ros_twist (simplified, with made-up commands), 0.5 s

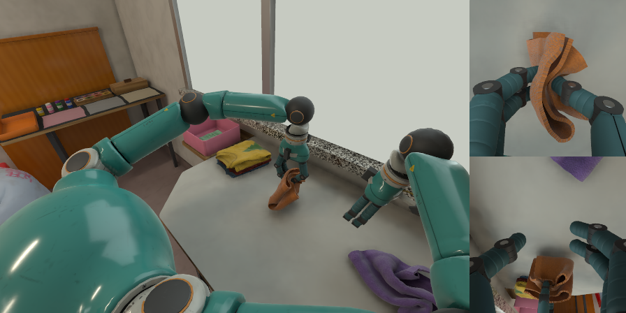R 581 -263 134, 7 33 -94, -99 -9 -10, 49, tips 0 -33 145, 12 32 146, -12 33 146. L 577 -53 114, 2 8 -100, 7 -99 -7, 6, tips 0 11 144, 12 -11 146, -12 -13 145. Base. Camera 105 -405 598, 50 66 -56, 77 -64 -8

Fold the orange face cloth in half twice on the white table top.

right_twist: {linear: {x: 0.000, y: 0.000, z: 0.000}, angular: {x: 0.00, y: 0.00, z: 0.00}}
right_gripper: {position: 0.049}
right_thumb: {thumb_x: 0.000, thumb_y: 0.000, thumb_z: 0.000}
right_index: {index_x: 0.000, index_y: 0.000, index_z: 0.000}
right_middle: {middle_x: 0.000, middle_y: 0.000, middle_z: 0.000}
left_twist: {linear: {x: 0.001, y: 0.038, z: 0.073}, angular: {x: -0.14, y: 0.03, z: 0.25}}
left_gripper: {position: 0.000}
left_thumb: {thumb_x: 0.000, thumb_y: 0.000, thumb_z: 0.000}
left_index: {index_x: 0.000, index_y: 0.000, index_z: 0.000}
left_middle: {middle_x: 0.000, middle_y: 0.000, middle_z: 0.000}
cmd_vel: {linear: {x: 0.000, y: 0.000}, angular: {z: 0.000}}
